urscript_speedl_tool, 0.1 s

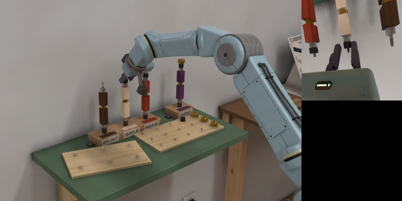R -85 514 1404, -43 74 52, -76 0 -65, 27. Base. Camera 1598, 0 39 92, 100 -1 0

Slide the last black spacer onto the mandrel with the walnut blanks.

speedl(in_tool([0.002, 0.018, -0.020, 0.00, 0.00, 0.00]), a=5)
rq_move(160)
set_base([0.000, 0.000, 0.00])
